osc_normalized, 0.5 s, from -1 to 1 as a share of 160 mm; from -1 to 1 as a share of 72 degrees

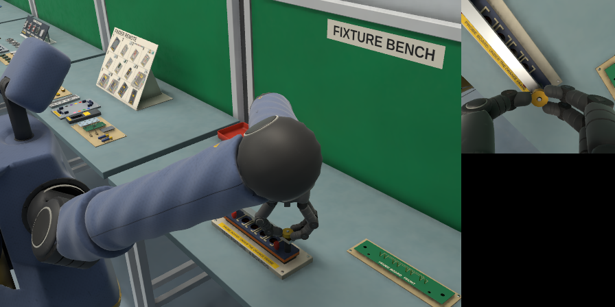R 572 -313 94, 0 0 -100, 83 -56 0, 17, tips 0 -21 158, 15 19 159, -15 18 159. Base. Camera -37 -1177 927, 41 77 -49, 87 -50 -5

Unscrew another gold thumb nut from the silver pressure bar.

[0.000, 0.000, 0.000, -0.003, -0.001, -0.068, 0.74, 0.000, -0.053, 0.020, 0.000, 0.042, 0.013, 0.000, 0.036, 0.012, 0.000, 0.000, 0.000]
